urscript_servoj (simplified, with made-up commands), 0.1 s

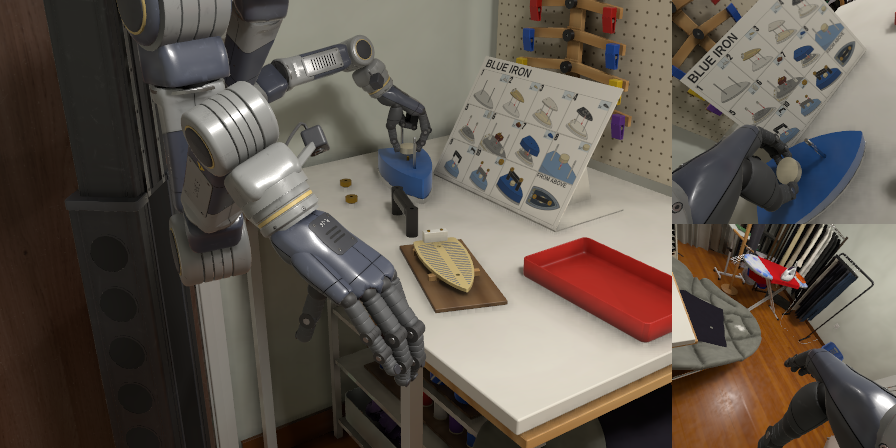R joints 41 4 19 127 22 -100 -31, 302 -420 1040, 0 0 -100, 94 -34 0, 96, tips 15 -12 123, 21 106 124, 4 106 125, -13 107 122, -28 104 102. L joints -56 -34 106 83 55 -63 -38, 279 583 911, 0 0 -100, -95 -31 0, 29, tips 15 -24 124, 24 -68 126, 6 -68 125, -10 -40 60, -21 -40 54. Torso joints 718. Base. Camera 394 -1030 1441, -16 90 -41, 99 16 -4
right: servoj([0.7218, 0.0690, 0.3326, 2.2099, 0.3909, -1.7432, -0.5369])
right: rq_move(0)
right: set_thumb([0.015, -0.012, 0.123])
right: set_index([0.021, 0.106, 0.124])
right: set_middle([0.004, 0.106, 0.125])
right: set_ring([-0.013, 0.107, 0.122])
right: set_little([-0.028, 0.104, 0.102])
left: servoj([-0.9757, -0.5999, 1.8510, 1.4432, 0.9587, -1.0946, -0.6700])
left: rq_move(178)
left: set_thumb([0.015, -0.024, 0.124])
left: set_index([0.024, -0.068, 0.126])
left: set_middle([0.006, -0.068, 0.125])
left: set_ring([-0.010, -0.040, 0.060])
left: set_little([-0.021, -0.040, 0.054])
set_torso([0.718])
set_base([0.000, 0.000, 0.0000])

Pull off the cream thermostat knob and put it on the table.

left: servoj([-0.9793, -0.6457, 1.8652, 1.5080, 0.9733, -1.1537, -0.6062])
left: rq_move(218)
left: set_thumb([0.017, -0.044, 0.119])
left: set_index([0.022, -0.055, 0.123])
left: set_middle([0.006, -0.059, 0.122])
left: set_ring([-0.010, -0.040, 0.058])
left: set_little([-0.021, -0.040, 0.053])
